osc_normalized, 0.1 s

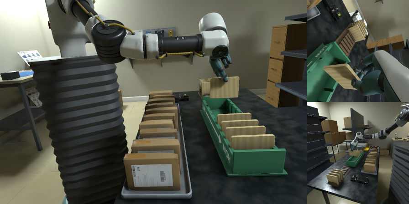R 486 -470 928, 40 -15 -91, 43 90 4, 3, tips 15 39 124, 24 57 125, 6 57 125, -10 42 56, -22 42 51. Base. Camera -19 -1054 1093, 32 89 -31, 93 -36 -9

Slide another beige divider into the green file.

[-0.074, -0.127, -0.018, 0.000, 0.000, 0.000, 0.99, 0.000, 0.000, 0.000, 0.000, 0.000, 0.000, 0.000, 0.000, 0.000, 0.000, 0.000, 0.000, 0.000, 0.000, 0.000, 0.000, 0.000, 0.000]
